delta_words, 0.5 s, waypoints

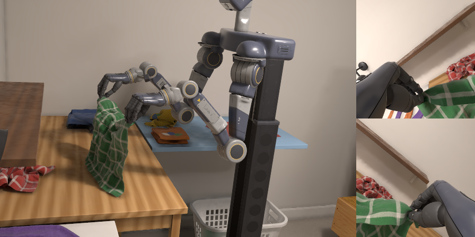R -289 398 1672, -48 84 -24, -76 -54 -37, 0, tips 14 41 125, 20 52 126, 2 50 126, -13 46 122, -28 49 109. L -139 398 1358, -50 84 -21, 78 54 32, 0, tips 15 -36 125, 21 -50 125, 2 -50 125, -13 -47 122, -27 -49 109. Base. Camera 1493, 2 27 96, 100 -9 0

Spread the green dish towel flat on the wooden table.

R left 20 up 34 away 35 cw 5 tipleft 1t505536481i499479490m503490494r500500500l500500500 L left 36 up 35 near 4 cw 3 tipleft 1t505463482i498519491m503510495r500500500l500500500 B500500500
